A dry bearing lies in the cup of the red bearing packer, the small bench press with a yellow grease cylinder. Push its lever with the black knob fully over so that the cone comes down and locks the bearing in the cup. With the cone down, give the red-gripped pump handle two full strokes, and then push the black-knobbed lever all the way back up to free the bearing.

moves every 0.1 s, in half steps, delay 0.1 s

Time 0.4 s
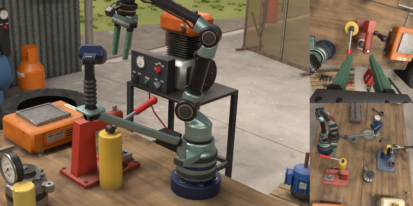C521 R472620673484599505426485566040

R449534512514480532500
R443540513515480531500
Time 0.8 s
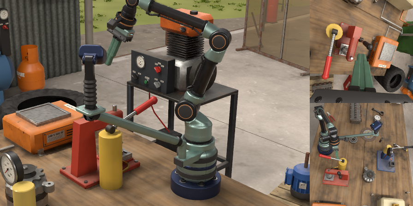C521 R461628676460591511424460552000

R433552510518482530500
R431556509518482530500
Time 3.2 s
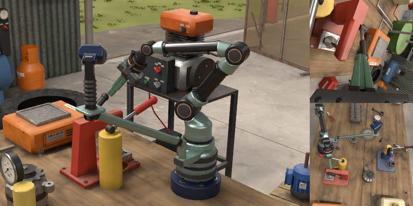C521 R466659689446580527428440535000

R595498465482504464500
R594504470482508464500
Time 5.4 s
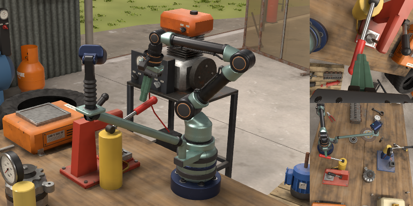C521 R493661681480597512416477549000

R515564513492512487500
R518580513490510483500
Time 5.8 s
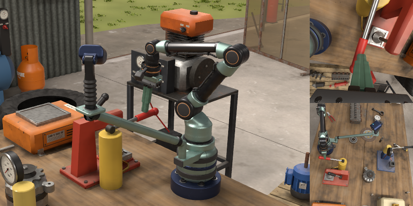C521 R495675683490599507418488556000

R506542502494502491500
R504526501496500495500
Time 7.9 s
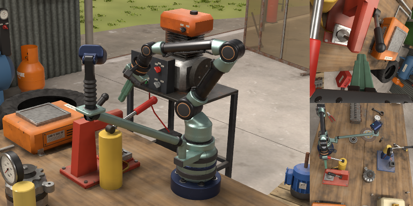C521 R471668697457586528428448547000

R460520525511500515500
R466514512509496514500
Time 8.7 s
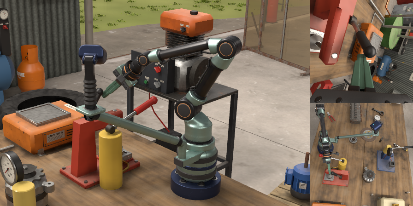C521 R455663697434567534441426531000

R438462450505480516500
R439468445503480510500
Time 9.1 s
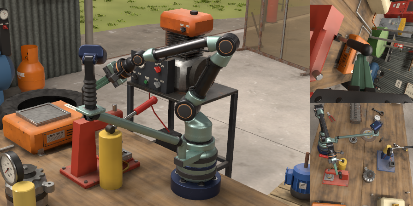C521 R443656688424559527444419520000

R464492461500488503500
R477496471499492502500
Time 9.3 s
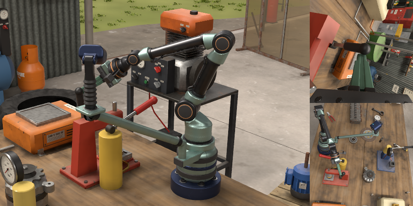C521 R438655684422558524444419516000

R487498481
hold
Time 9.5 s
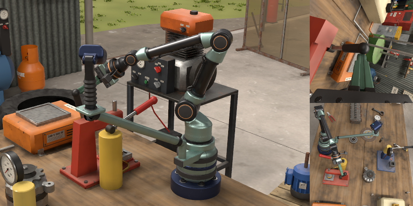C521 R436655682422559522444419516000

hold
R518482486
R543464485500500500540
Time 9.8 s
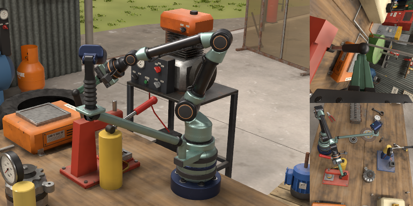C521 R436655682422559522444419516000

R567454487498502496540
R577448489498504496540
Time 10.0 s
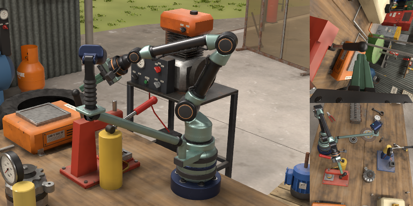C521 R441651681422558522444419515000

R582444493498506496540
R581446495498506496540
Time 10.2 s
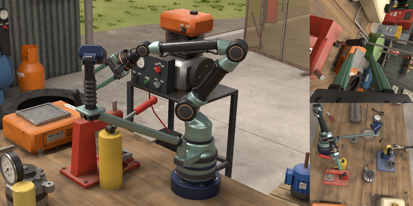C521 R449645680423559523443419516040

R572454496499506494500
R561462498499506494500
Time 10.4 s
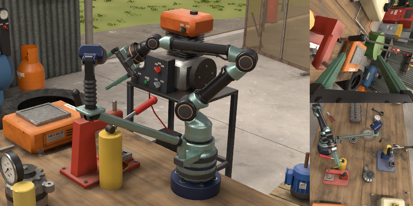C521 R457639679424560524443420518080

R536480499
hold
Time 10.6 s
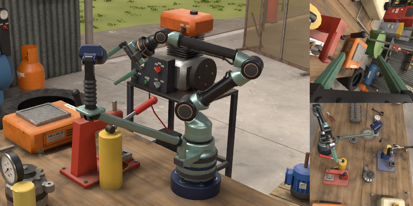C521 R463635678425561525442421519080

hold
hold
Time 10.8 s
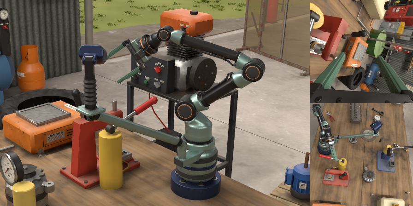C521 R465634678425562525442421520080

R502500501
hold
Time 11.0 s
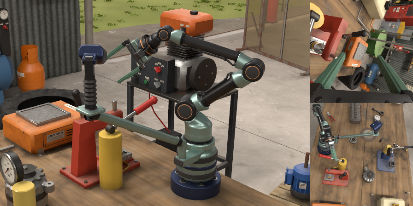C521 R465634678426562525442421520080

hold
hold
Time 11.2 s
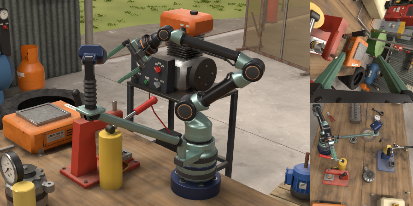C521 R465634678426562526441421520080

hold
hold
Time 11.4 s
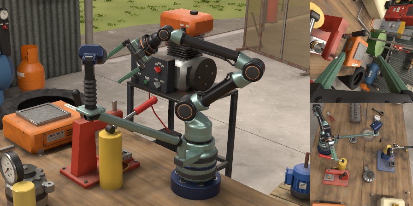C521 R465634678426562526441421520080

done
